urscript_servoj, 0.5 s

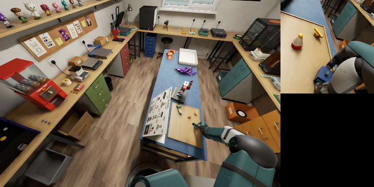R joints -40 65 91 -14 17, 524 416 827, -8 15 -98, 90 45 0, 17, tips 15 24 125, 15 67 125, 6 44 73. Torso joints 743. Base. Head 77 52. Camera -43 247 1688, 14 60 -79, 98 -22 0
servoj([-0.6917, 1.1273, 1.5942, -0.2414, 0.2894])
rq_move(211)
set_thumb([0.015, 0.024, 0.125])
set_index([0.015, 0.067, 0.125])
set_middle([0.006, 0.044, 0.073])
set_torso([0.743])
set_base([0.000, 0.000, 0.0000])
set_head([1.3485, 0.9051])

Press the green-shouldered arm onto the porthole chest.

servoj([-0.6704, 1.1599, 1.7048, -0.5394, 0.7889])
rq_move(216)
set_thumb([0.015, 0.025, 0.124])
set_index([0.015, 0.066, 0.125])
set_base([0.000, 0.000, -0.0002])
set_head([1.3485, 0.9064])
